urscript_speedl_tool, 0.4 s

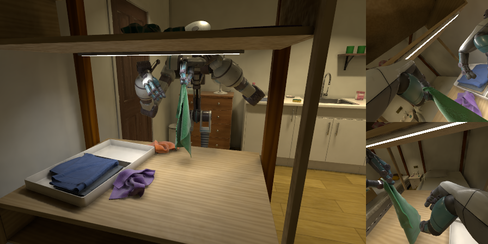R -128 175 1186, 62 76 -19, -30 0 -95, 45, tips 22 25 153, 30 91 154, 6 91 154. L 7 87 1095, -23 85 -48, 65 50 57, 0, tips 21 -44 154, 31 -62 155, 6 -61 153. Base. Camera 1383, 0 27 96, 100 0 0

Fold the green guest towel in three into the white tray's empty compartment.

speedl(in_tool([-0.031, -0.005, 0.010, -0.03, 0.21, 0.01]), a=5) # right
rq_move(159) # right
set_thumb([0.000, 0.000, 0.000]) # right
set_index([0.000, 0.000, 0.000]) # right
set_middle([0.000, 0.000, 0.000]) # right
speedl(in_tool([0.015, -0.014, 0.004, 0.13, 0.03, 0.07]), a=5) # left
rq_move(255) # left
set_thumb([0.000, 0.000, 0.000]) # left
set_index([0.000, 0.000, 0.000]) # left
set_middle([0.000, 0.000, 0.000]) # left
set_base([0.000, 0.000, 0.000])
